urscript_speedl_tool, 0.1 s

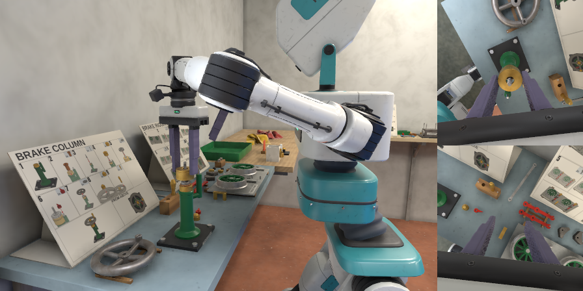R -22 159 1079, -42 91 -2, -4 0 100, 60. L -92 202 779, 0 100 0, -84 0 54, 48. Camera 1219, 0 18 98, 100 1 0

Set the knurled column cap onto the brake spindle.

speedl(in_tool([0.000, 0.000, 0.000, 0.00, 0.00, 0.00]), a=5) # right
rq_move(135) # right
speedl(in_tool([0.004, -0.006, 0.052, 0.00, 0.00, 0.00]), a=5) # left
rq_move(180) # left
